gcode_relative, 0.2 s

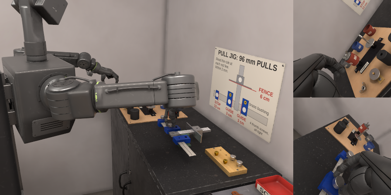R 558 -95 82, 0 -1 -100, 30 95 -1, 0, tips 1 32 104, 24 51 105, 6 37 59, -8 34 53, -18 34 47. L 513 380 160, 32 12 -94, -90 36 -26, 53, tips 12 -6 104, 20 -72 105, 5 -72 106, -8 -34 56, -18 -33 50. Base. Camera -132 -866 561, 55 77 -33, 81 -58 2

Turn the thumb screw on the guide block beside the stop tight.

T1 M100 (thumb) 2.9 -0.9 0.8
T1 M100 (index) -1.0 0.6 -0.1
